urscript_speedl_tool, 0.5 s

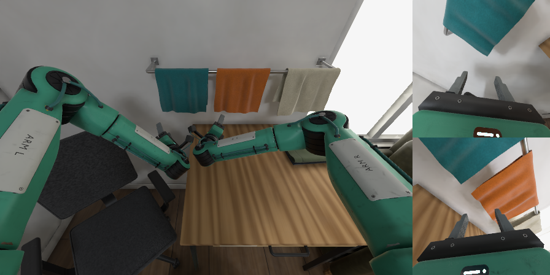R 57 443 605, 30 0 95, 41 -90 -13, 63. L -187 447 549, -40 -4 92, 36 91 20, 64. Base. Head 0 41. Camera 1452, 0 66 75, 100 0 0

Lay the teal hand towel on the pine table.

speedl(in_tool([0.071, -0.033, 0.021, -0.39, 0.32, -0.24]), a=5) # right
rq_move(101) # right
speedl(in_tool([0.018, 0.013, 0.092, 0.33, 0.37, 0.20]), a=5) # left
rq_move(99) # left
set_base([0.000, 0.000, 0.000])
set_head([0.00, 0.00])
